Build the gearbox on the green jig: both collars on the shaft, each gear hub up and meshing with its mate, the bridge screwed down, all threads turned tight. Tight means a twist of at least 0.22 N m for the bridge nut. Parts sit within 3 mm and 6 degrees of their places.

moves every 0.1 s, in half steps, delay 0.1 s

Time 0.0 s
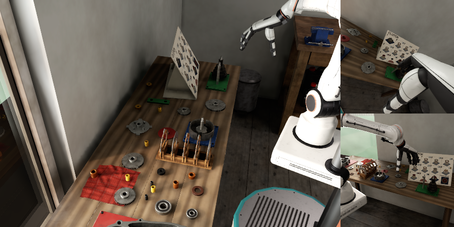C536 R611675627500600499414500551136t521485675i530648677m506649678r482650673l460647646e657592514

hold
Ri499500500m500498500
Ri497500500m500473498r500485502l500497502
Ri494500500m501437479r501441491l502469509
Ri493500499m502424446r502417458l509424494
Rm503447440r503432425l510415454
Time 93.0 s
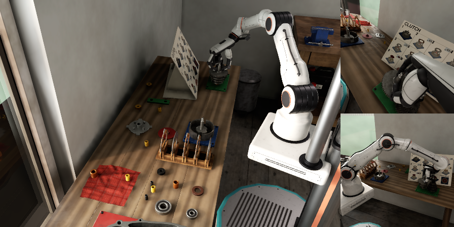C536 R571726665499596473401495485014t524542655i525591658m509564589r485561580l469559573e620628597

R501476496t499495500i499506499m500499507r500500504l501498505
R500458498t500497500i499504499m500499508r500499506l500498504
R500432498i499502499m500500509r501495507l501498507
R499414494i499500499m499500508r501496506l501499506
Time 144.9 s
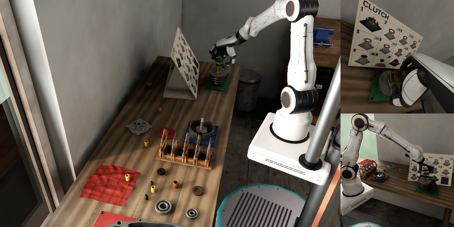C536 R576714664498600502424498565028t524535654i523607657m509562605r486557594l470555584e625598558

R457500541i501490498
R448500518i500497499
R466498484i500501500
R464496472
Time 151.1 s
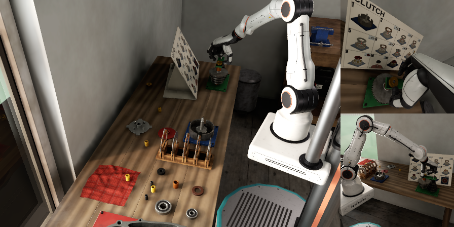C536 R570715669499600501424499565027t521531655i524597656m509562605r486557594l470555584e623601564

R462496475t503504499
R496498463t503506498
R544498455t502506498
R552498478t500502499
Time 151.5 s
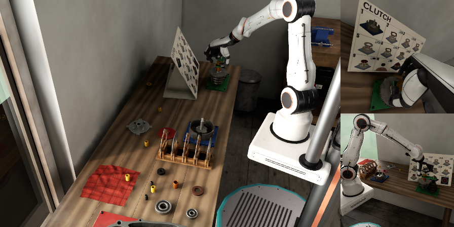C536 R568715662499600501424498565025t524534654i524599656m509562605r486557594l470555584e622598559

R534498514t499500500
R538500529t499499501
R544500526
R507500534t500499500i500492498
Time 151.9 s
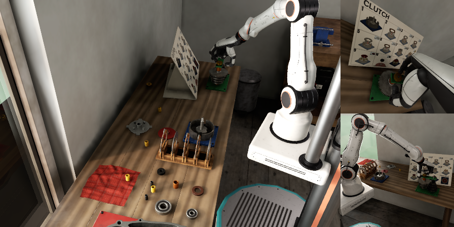C536 R575715664499600502424498565028t524534655i523607658m509562605r486557594l470555584e625598558

R459500542i501490498
R448500518i500496500
R466500484i500501500
R464496472
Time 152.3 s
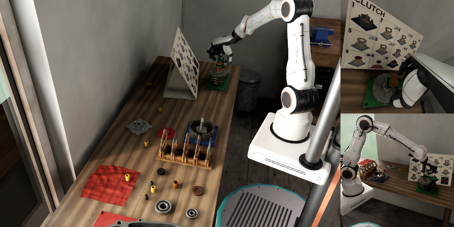C536 R570715669499600501424499565027t521531655i524597656m509562605r486557594l470555584e623600564

R460496475t503504500i500502500
R496498463
R544498455t501506499
R552498478t500502499
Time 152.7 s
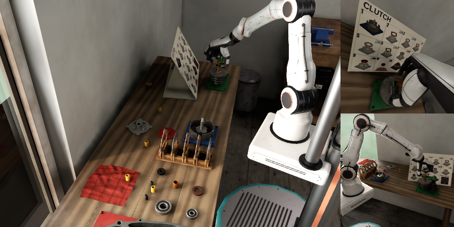C536 R568715662499600502424498565025t524534655i524599656m509562605r486557594l470555584e622598559

R536498514t499500500
R538500529t499499500
R544500526i499495499
R506502536t500499500i500492499
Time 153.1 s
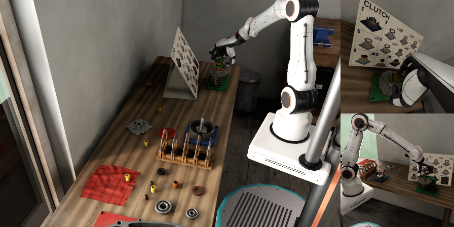C536 R575715664498600502424498565028t523535655i524607658m509562605r486557594l470555584e625598558

R460502544i500489498
R450500518i500496499
R466498482i500501500
R464496472
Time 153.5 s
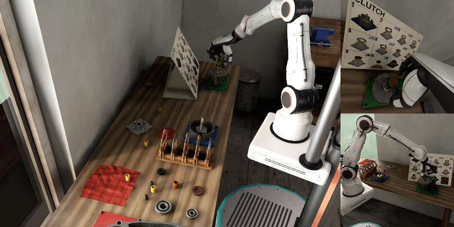C536 R570715669499600501424499565026t521531655i524597656m509562605r486557594l470555584e623600564

R458498475t504504499
R475498465t505506498
R508496465t504507497
R531496487t501502499
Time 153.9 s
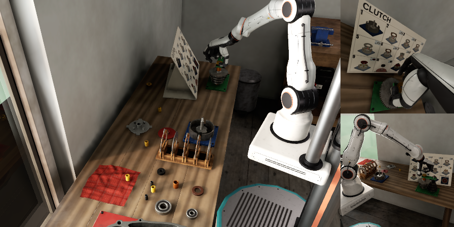C536 R565715662499600501424498565024t524534654i524599656m509562605r486557594l470555584e622599560

R532496515t499499500
R523496522
R512498512t499499501
R505496505
